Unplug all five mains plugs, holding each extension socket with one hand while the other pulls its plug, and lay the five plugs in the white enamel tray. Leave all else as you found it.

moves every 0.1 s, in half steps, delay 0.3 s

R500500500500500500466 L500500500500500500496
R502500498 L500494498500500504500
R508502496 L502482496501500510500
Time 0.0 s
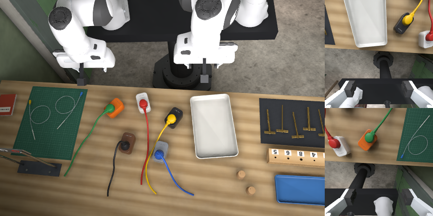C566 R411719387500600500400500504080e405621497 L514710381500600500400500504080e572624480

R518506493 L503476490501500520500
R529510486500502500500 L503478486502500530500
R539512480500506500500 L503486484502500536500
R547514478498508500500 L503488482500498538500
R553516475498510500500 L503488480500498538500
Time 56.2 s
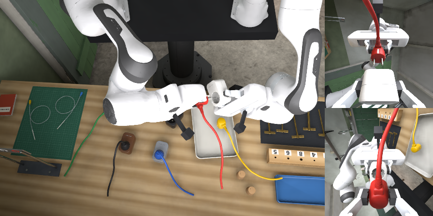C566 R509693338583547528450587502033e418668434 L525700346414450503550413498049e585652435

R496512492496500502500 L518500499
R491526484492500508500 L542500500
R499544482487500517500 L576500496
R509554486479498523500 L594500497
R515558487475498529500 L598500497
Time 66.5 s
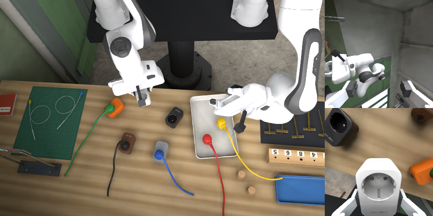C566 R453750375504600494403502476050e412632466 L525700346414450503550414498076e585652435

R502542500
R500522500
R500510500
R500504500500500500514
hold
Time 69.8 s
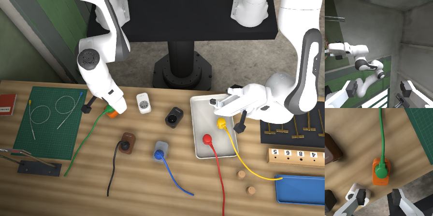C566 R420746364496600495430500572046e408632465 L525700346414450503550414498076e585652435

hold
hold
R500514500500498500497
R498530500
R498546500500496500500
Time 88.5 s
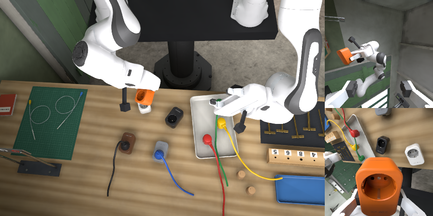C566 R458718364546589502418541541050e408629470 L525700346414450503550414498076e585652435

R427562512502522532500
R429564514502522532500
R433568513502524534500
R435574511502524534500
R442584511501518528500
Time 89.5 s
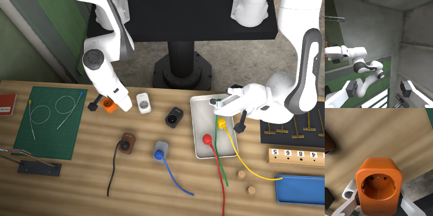C566 R425757370498600497429500570050e408633463 L525700346414450503550414498076e585652435

R502526500
R500512500
R500504500500500500514
hold
hold
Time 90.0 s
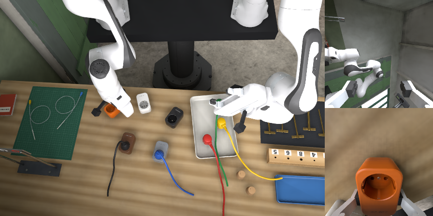C566 R425766370498600497429500570050e409638456 L525700346414450503550414498076e585652435

hold
R500500500
hold
hold
hold
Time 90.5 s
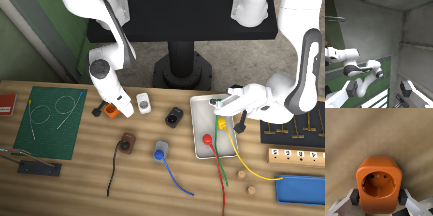C566 R425766370498600497429500570064e409638456 L525700346414450503550414498076e585652435

R500482500
R502462498500500500482
R510434491498498502500
R523422483496496504500
R544430462486488509500
R563452445479482513500
R573470438475480515500
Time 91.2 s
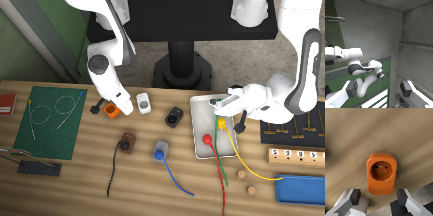C566 R427754368496600495428501569057e409633463 L525700346414450503550414498076e585652435

R575476434473478515500
R577482434473476515500
R577486432473476513500
R577488434473478513500
R575492432471478516500
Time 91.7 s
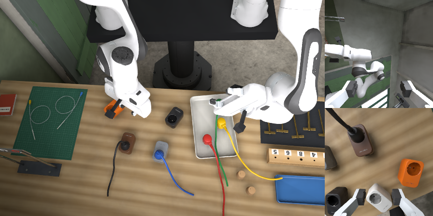C566 R447744349485594469414504551046e417637459 L525700346414450503550414498076e585652435

R574498430471478516500
R572500430473478513500
R565506437477480511500
R553508445480484509500
R532512458488492505500
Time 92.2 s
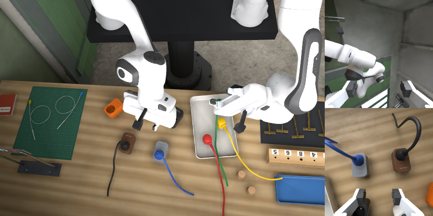C566 R467742331482581445406501533046e429648451 L525700346414450503550414498076e585652435

R515512473494496502500
R505508488
L500500500
R500502500
hold
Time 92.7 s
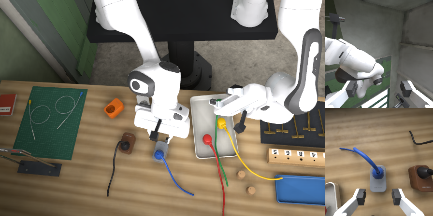C566 R473744323482577438404500527046e435657446 L525700346414450503550414498076e585652435

hold
hold
R496512494500500500497
R491524486
R487540473
R488546463
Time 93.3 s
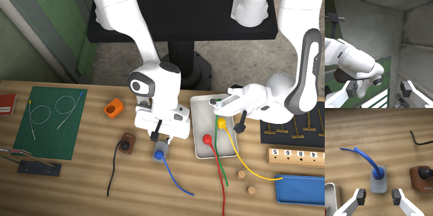C566 R473745322483576438404500527046e435657446 L525700346414450503550414498076e585652435

R488548461
R490542464
R495530476
R497520488
hold
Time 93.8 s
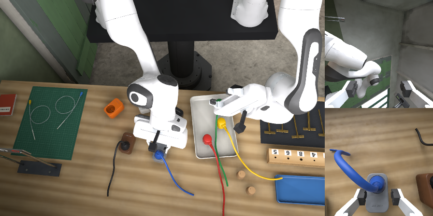C566 R470756313482577438404500527043e435669438 L525700346414450503550414498076e585652435

R500506500
hold
hold
hold
R498502500500498500460
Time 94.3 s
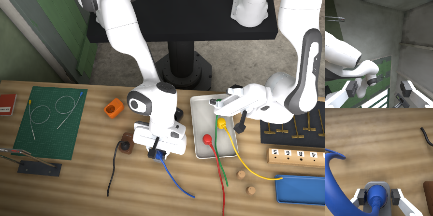C566 R470759312483576438404500527043e435672437 L525700346414450503550414498076e585652435

R498504500500498500460
R498504498502500500460
hold
R500504500500502500462
R500504502
hold
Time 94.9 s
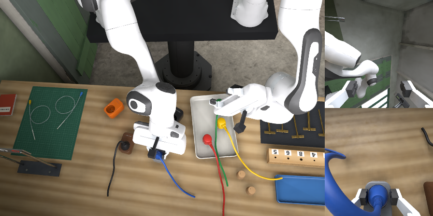C566 R469759312483576438404500526033e434672437 L525700346414450503550414498076e585652435

hold
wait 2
R500486502
R500464502
R500430500502498498500
R502408502504498494500
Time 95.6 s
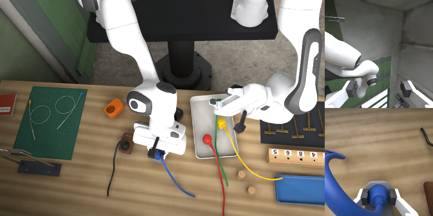C566 R469759312483576437404500527033e435672437 L525700346414450503550414498076e585652435

R506402506505494484500
R512408509507490474500
R515418511508488470500
R519422515508486468500
R523424519508484466500
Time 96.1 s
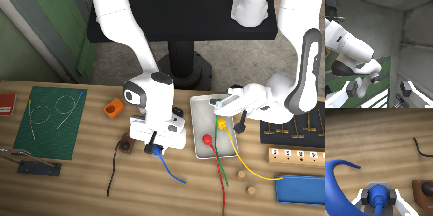C566 R471738313491579439403508523033e427658442 L525700346414450503550414498076e585652435

R525426521510486465500
R531428524510486465500
R536430530508486466500
R538434532508486466500e448486507
R542438534510484465500
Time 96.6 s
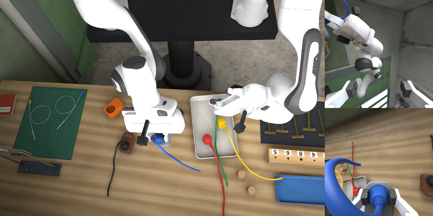C566 R476718318524581446407536513033e414649445 L525700346414450503550414498076e585652435

R546444538510484465500
R550448541510484465500
R556454541510486465500
R558462541510486465500
R564470543508484466500
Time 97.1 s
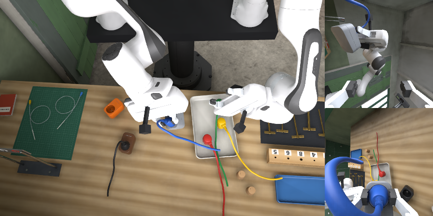C566 R489700329557571459424564504033e402647447 L525700346414450503550414498076e585652435

R566478541508484466500
R576494534509488472500
R579508526507492478500
R577522516503494488500
R560530503 L500500500500500500460
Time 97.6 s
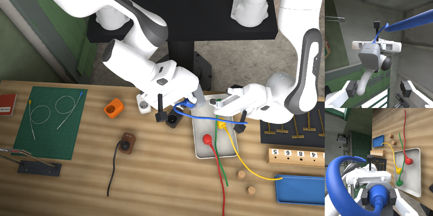C566 R505693338579554471444582502033e396653442 L525700346414450503550414498076e585652435

R542524500500500498500 L500500500500500500460
R526516501 L500500500500500500460
R510506499
L500500500500500500460
L498502500500500500460
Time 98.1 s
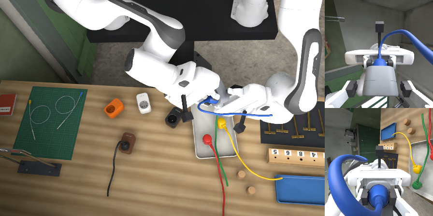C566 R521698341584549475450587501033e404660437 L525700346414450503550414498075e585652435

L498502500500500500490
R502498500 L500502500500500498490
L500502502500500498490
hold
L498502500
